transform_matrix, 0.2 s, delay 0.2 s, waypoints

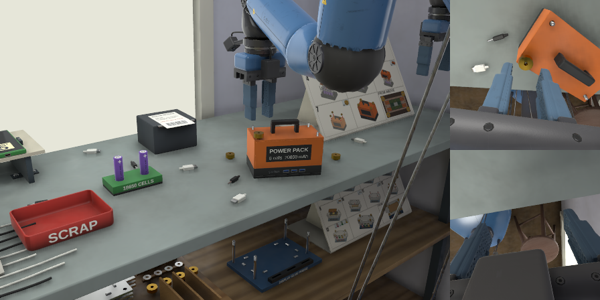R 351 -443 189, 0 0 -100, 0 -100 0, 94. L 423 92 148, 0 0 -100, -12 -99 0, 32. Base. Camera -272 706 417, 75 -56 -36, -60 -80 0
right matrix: 1.000 0.001 0.000 0.351 0.001 -1.000 -0.001 -0.443 0.000 0.001 -1.000 0.189; gripper: 0.094
left matrix: 0.993 -0.118 -0.004 0.423 -0.118 -0.993 0.001 0.092 -0.004 -0.001 -1.000 0.148; gripper: 0.032
base: 0.000 0.000 0.000

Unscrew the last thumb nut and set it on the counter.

left matrix: 0.994 -0.113 -0.004 0.423 -0.113 -0.994 0.001 0.092 -0.004 0.000 -1.000 0.146
